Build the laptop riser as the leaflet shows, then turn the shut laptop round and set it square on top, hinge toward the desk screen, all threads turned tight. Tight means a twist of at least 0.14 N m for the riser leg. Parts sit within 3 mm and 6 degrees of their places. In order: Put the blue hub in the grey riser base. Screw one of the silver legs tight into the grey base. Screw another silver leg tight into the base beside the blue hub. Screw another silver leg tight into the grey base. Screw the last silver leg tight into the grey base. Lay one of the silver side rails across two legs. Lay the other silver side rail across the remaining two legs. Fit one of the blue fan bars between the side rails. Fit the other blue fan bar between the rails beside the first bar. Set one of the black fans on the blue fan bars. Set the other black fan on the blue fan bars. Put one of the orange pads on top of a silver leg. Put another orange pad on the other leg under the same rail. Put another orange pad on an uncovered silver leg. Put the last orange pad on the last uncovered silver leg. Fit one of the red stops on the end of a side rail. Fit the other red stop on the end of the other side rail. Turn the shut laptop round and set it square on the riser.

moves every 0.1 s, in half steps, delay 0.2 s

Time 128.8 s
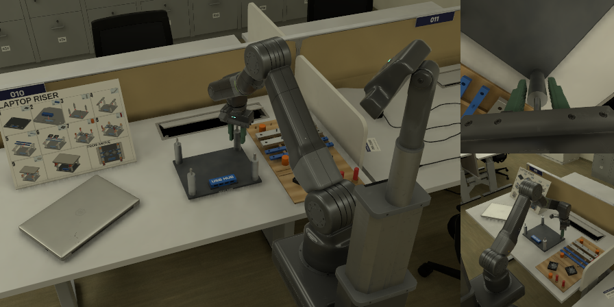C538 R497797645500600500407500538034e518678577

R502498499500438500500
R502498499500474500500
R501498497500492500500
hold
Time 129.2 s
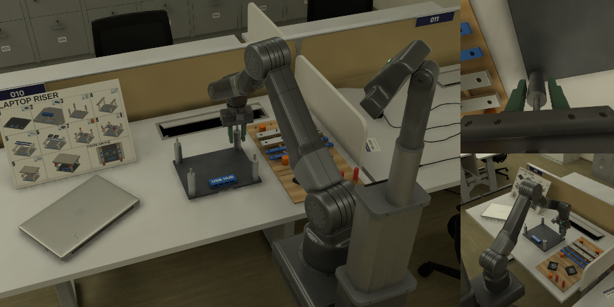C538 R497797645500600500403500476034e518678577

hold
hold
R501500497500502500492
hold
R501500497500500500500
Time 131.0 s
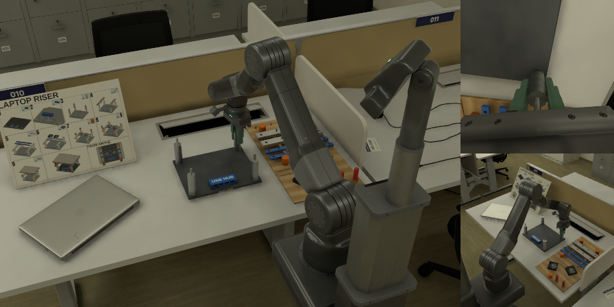C538 R497796645500600500454500589025e518678577

R499500498500550500500
R499498498500538500500
R499498498500526500500
R499498498500514500500
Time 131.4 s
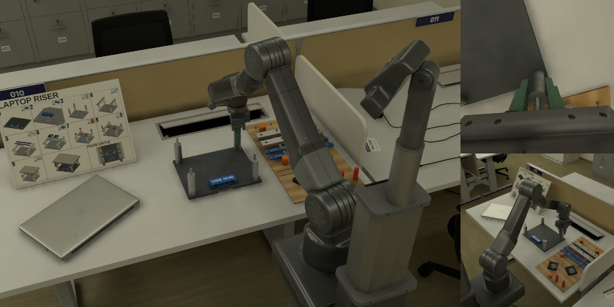C538 R497797645500600500492500600025e518678577

hold
hold
R499498498500522500490
R499498498500544500500
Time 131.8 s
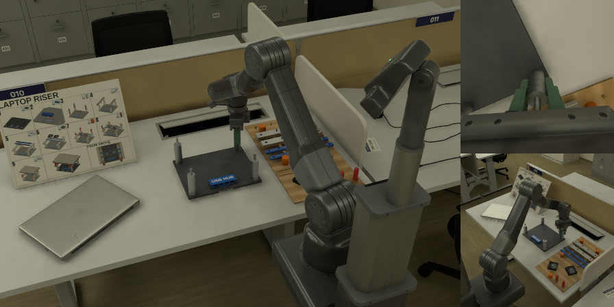C538 R497797645500600500504500600025e518678577

R499498498500548500500
R499498498500540500500
R499498498500532500500
R499498498500524500500
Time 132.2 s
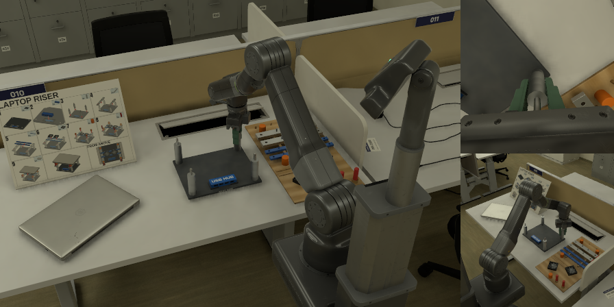C538 R497797645500600500532500595025e518678577

hold
hold
hold
R500498500500502500512
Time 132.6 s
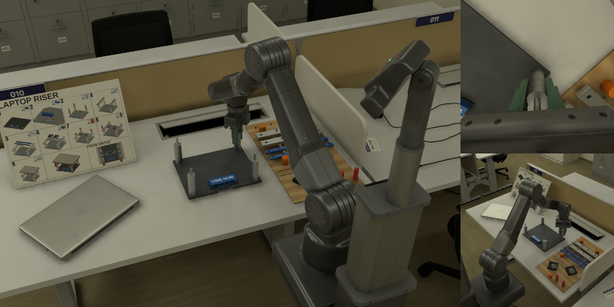C538 R497797645500600500544500590025e518678577

R500496500
hold
hold
R501498497
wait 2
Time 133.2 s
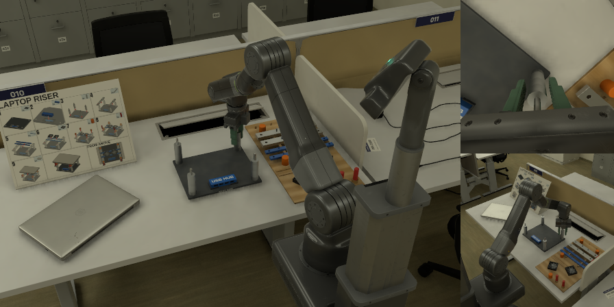C538 R497796645500600500545500589037e518678577

hold
R502498499500454500500
R502498499500408500500
R502500499500390500500
R502500499500388500500
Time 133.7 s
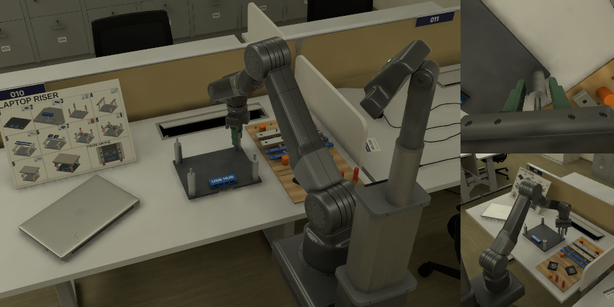C538 R497796645500600500523500597037e518678577

R501500497500388500500
R501500497500388500500
R499498498500388500500
R500498500500396500500
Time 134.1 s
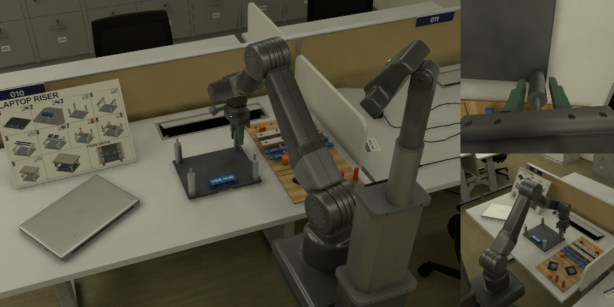C538 R497797645500600500444500583037e518678577

R502498499500434500500
hold
hold
R501500497500500500480
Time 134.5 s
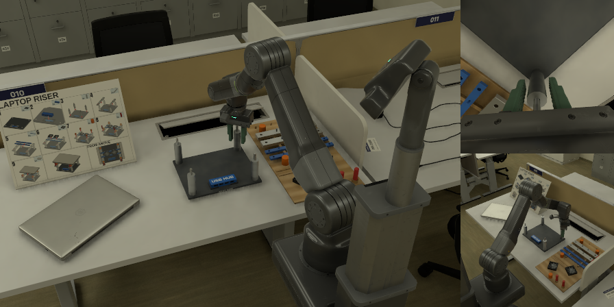C538 R497797645500600500407500537037e518678577

hold
hold
R500498500
hold
hold
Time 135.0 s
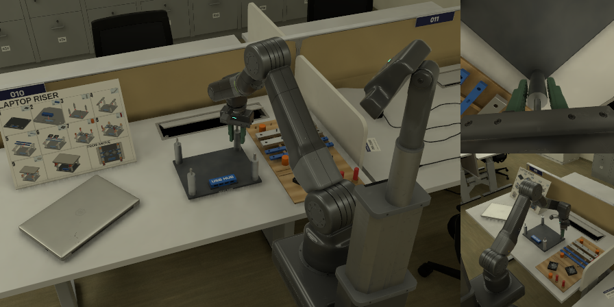C538 R497797645500600500407500536025e518678577

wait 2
R502498499501546502500
R502498499501594502500
R502498499500614500500
R501498497500612500500
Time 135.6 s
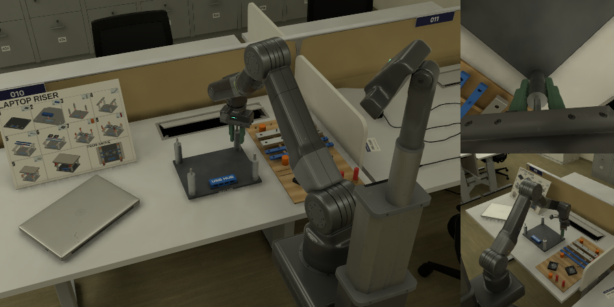C538 R497797645500600500408500539026e518678577

R499498498501598502500
R499498498500582500500
R502498499500566500500
R502498499500554500500
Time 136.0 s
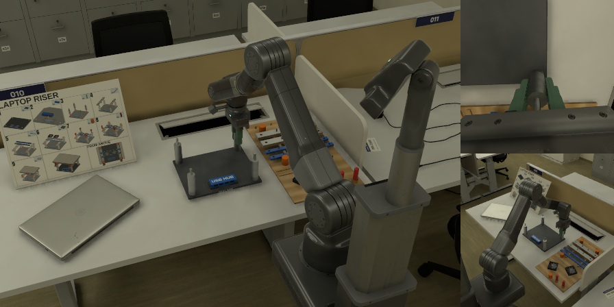C538 R497797645500600500470500595026e518678577

R502498499500540500500
R502498499500530500500
hold
R501498497500508500500
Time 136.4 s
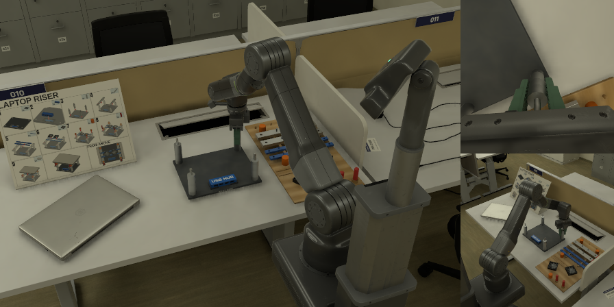C538 R497797645500600500508500600026e518678577

hold
hold
R502498499500502500512
R502496499
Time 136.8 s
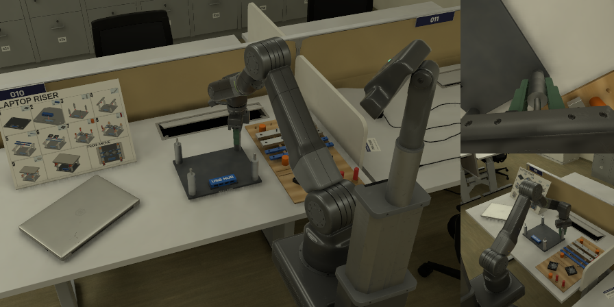C538 R497797645500600500515500599025e518678577

hold
hold
hold
hold
hold
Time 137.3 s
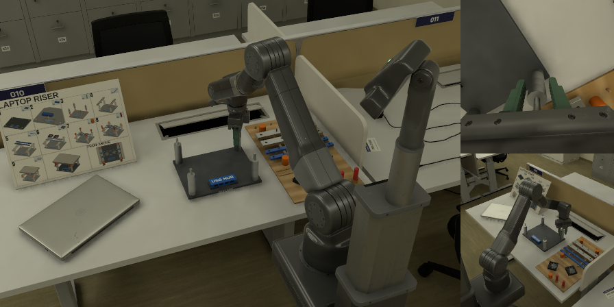C538 R497796645500600500516500599037e518678577

R501470497
R501438497500498500500
R501412497501488502500
R502408499500472500500
R504426500500442500500
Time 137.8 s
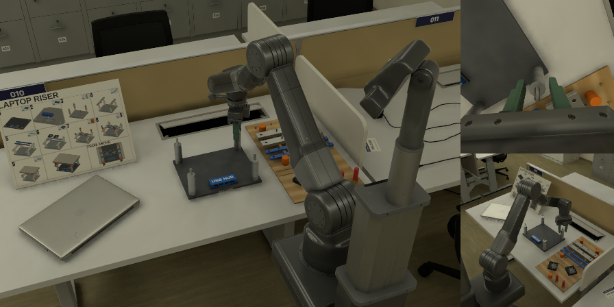C538 R497788645500600500515500599037e520675575

R509456501500414500500
R518476502500402500500
R523482504500400500500
R528490506500400500500
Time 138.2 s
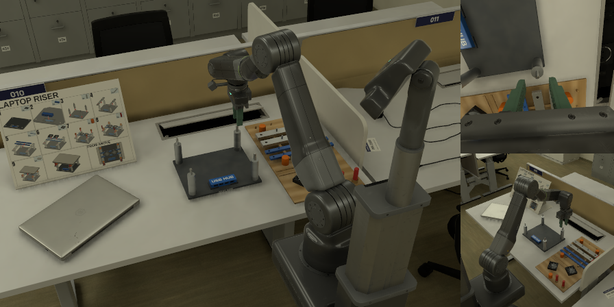C538 R498775645500600500467500594037e523669570

R533496506500400500500
R537498507500400500500
R540498508500400500503
R540498508502400499500
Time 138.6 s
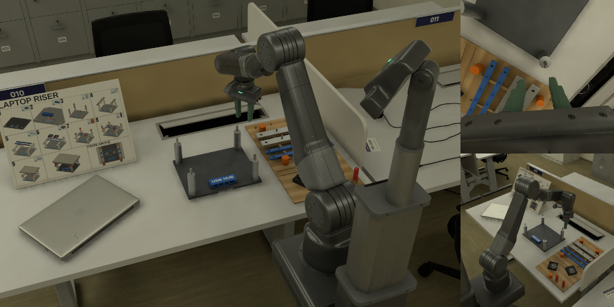C538 R504773647500600500412500547037e526668570

R540498508502400499500
R537498507500398500500
R537498507500400500500
R537498507500400500500
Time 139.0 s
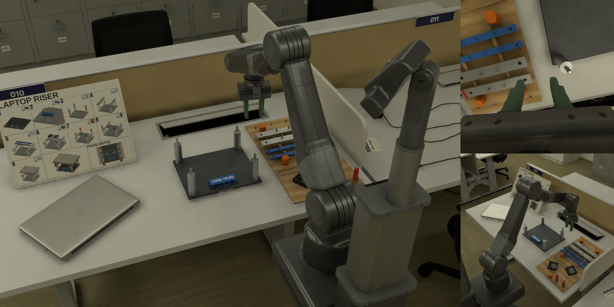C538 R513773649500600500403500475040e530667571

R537498507502400499500
R538500509502400499500
R537500507499400498500
R539502506499398498500
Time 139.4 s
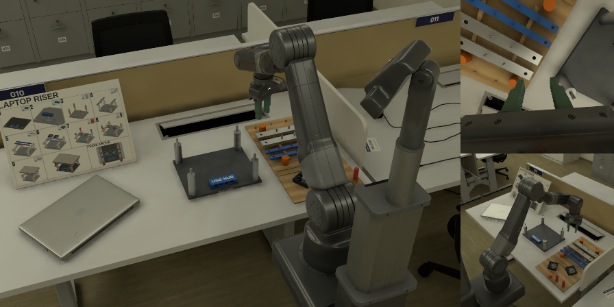C538 R520773651499600500439500421040e534667572

R537502507500402500500
R540504508500424500500
R542508509502448499500
R549512510502472499500
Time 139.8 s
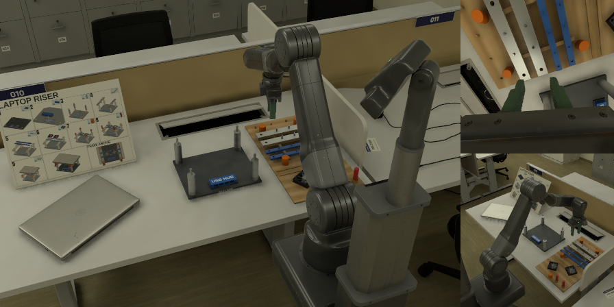C538 R528773653500600500508500400040e537667573

R556516510500490500500
R556518512
R547516509
R527510504
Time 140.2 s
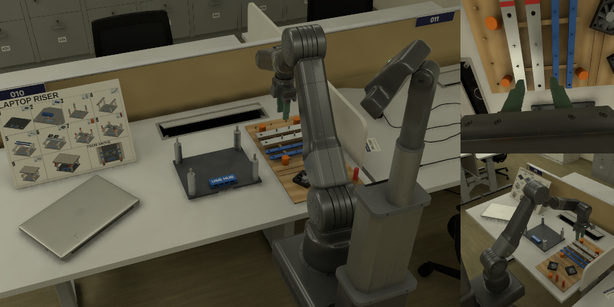C538 R540777656500600500532500405040e542669576

hold
hold
hold
hold
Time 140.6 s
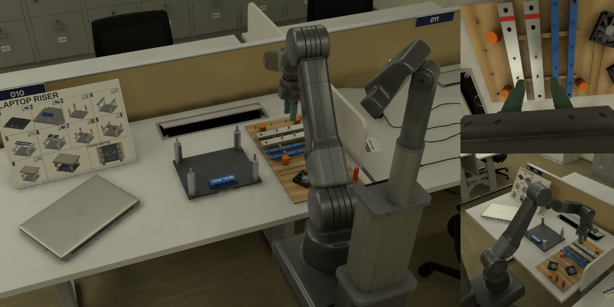C538 R545779657500600500532500405040e544670579

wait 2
R497498499
hold
R499498498
hold
R501502497
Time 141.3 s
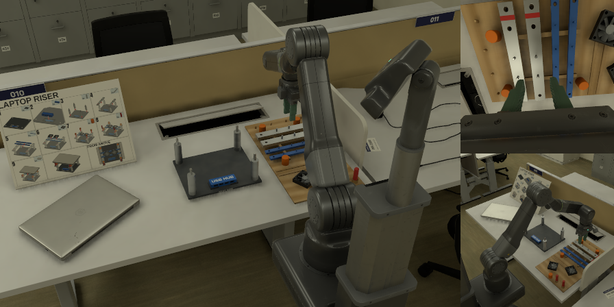C538 R544779657500600500532500405040e544670579

R501530497
R499562498
R499592498
R499604498
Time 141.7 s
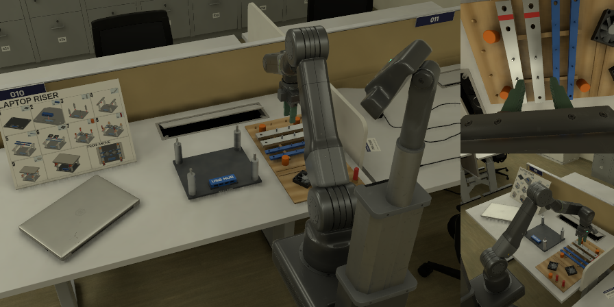C538 R544783657500600500532500405040e544671580

R499588498
R501562497502500499481
R501532497
R499512498
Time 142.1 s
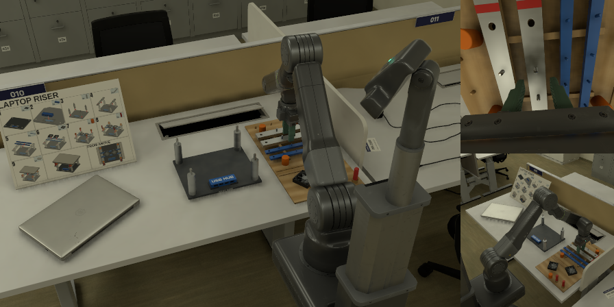C538 R544803657500600500532500405040e542680588

hold
hold
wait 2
R499470496500508500500
R493438494500520500500
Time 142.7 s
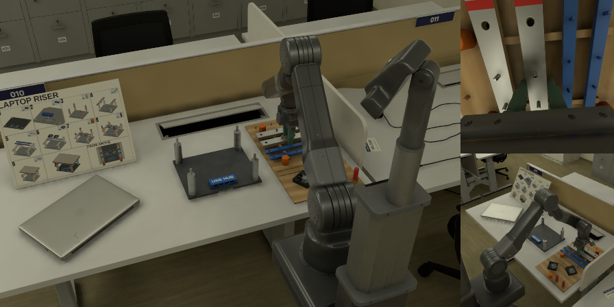C538 R544806657500600500532500405029e542682590

R474406484501532502500
R455392475500542500500
R436396463500548500500
R419414455500550500500
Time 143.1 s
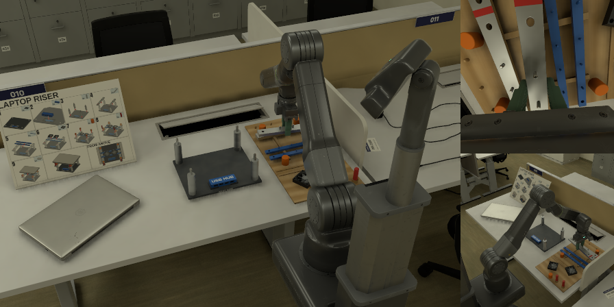C538 R541792655500600500515501401029e542676584

R403446446498550501500
R390474440498550501500
R385492438500550500500
R386496436500548500500
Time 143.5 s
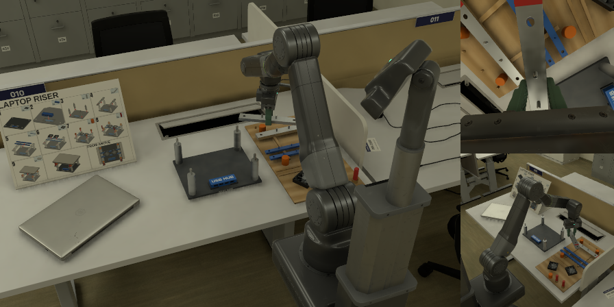C538 R522776645500600500478500403029e536665570

R386498436501546502500
R387498437501546502500
R387498437498548501500
R387498437498548501500
